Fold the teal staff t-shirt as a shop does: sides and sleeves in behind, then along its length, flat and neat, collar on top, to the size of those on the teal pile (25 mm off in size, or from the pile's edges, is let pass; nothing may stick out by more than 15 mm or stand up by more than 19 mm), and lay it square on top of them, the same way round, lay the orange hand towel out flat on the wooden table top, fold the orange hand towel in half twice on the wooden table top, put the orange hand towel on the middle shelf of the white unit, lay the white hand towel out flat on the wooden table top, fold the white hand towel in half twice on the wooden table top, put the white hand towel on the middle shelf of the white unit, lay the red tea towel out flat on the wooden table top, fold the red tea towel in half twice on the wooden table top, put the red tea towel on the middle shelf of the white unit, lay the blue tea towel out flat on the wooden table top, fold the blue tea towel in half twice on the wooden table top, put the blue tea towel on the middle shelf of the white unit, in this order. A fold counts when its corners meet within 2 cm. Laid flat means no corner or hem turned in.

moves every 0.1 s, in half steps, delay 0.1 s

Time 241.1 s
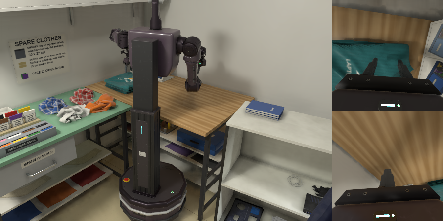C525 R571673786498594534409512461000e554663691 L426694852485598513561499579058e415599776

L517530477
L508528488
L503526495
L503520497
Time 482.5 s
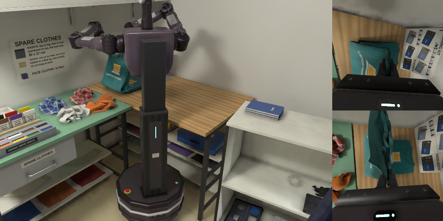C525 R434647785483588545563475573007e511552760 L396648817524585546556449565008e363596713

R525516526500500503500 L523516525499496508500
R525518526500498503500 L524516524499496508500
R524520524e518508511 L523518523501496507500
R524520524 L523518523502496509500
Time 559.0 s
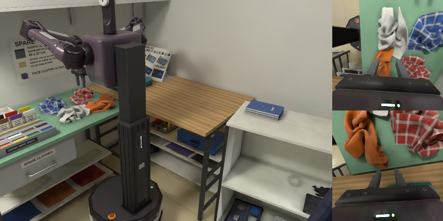C525 R393684740500600500427500568038e456579754 L367664680500600501420500560050e327565624

R497528497 L501486483
R499512499500498500500 L502492490
L500498494
hold
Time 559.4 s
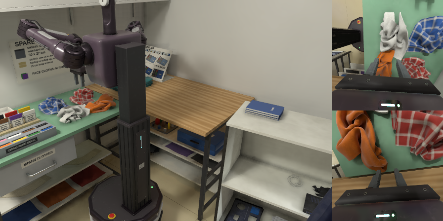C525 R393688740500600500425500567038e455581754 L367662678500600500420500560050e326565622

R500498497
hold
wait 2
R499498496
hold
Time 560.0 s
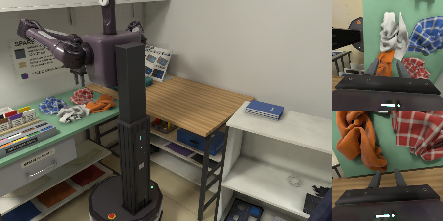C525 R392688740500600500425500567038e455581754 L367662678500600500420500560050e326565622

hold
hold
R503506503499500499497
R505516509495500494494
R506528513491500490500
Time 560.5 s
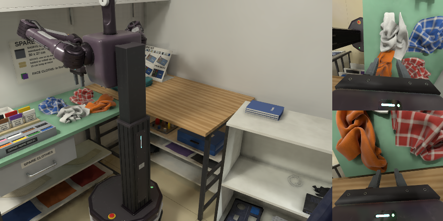C525 R393690741502600498426503567038e454582754 L367662678500600500420500560050e326565622

R508536515488500487491
R508536515488500487500
R506534510488500487497
R505530506489500488500
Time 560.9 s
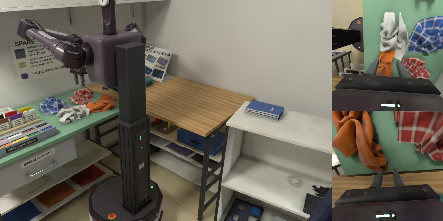C525 R394697745511599490426515566026e447587753 L367662678500600500420500560050e326565622

R504528502491500490500
R503526497
R503524495
R506522495e494522500
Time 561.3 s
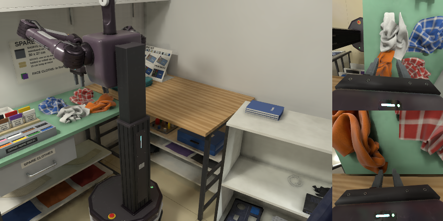C525 R395705745517597484427524565026e442591752 L367662678500600500420500560050e326565622

R507520493e499526501
R506518495e500524500
R503516495e494522500
R503514495e496518498
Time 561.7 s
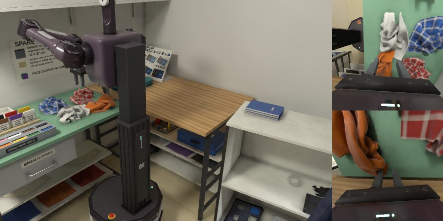C525 R396709744517597484427523565026e443596752 L367662678500600500420500560050e326564622

R504514496
R506512495
R503508495
R503506495
